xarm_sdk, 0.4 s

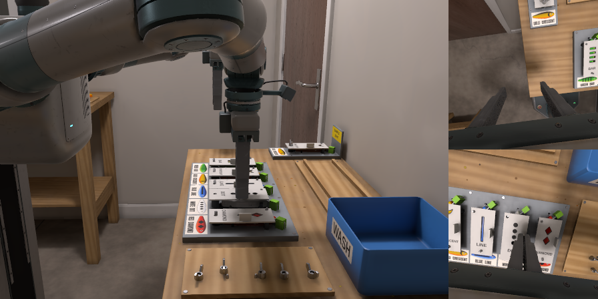R 490 -172 46, 0 0 -100, 0 -100 0, 3. L 449 324 135, 0 0 -100, 2 -100 0, 80. Base. Camera 427 -909 350, 4 96 -28, 100 -4 0
right.set_servo_cartesian([489.5, -172.4, 46.0, 179.9, 0.1, 0.0])
right.set_gripper_position(18)
left.set_servo_cartesian([449.4, 324.3, 135.0, -179.9, 0.3, 1.1])
left.set_gripper_position(533)
base.move(0.0, 0.0, 0.0)

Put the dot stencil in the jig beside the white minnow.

right.set_servo_cartesian([489.7, -172.6, 37.0, 179.9, 0.0, 0.1])
right.set_gripper_position(0)
left.set_servo_cartesian([449.4, 324.1, 135.0, -179.9, 0.3, 1.0])
base.move(0.0, 0.1, 0.0)
